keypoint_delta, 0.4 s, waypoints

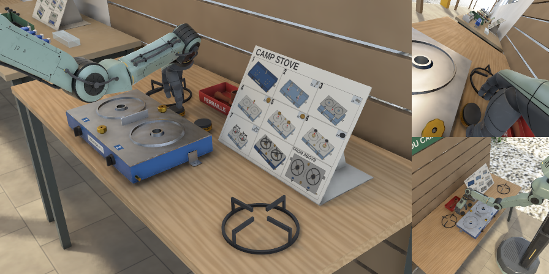R -146 670 1528, 0 100 0, -34 0 94, 74, tips 19 9 149, 27 102 150, 5 103 150, -16 103 146. Base. Camera 1558, -3 47 88, 100 6 0

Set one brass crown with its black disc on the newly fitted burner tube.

R500533501495501514506501485t500509500i500492500m500492500r500492500 B500500499
